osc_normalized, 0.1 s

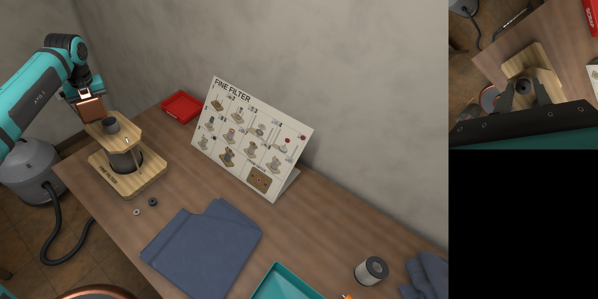R 628 274 1055, 0 0 -100, 87 -50 0, 39. Base. Camera 281 -432 1654, 56 33 -76, 52 -85 1

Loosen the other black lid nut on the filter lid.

[0.000, 0.000, 0.000, -0.002, -0.003, -0.052, 0.30, 0.000, 0.000, 0.000]
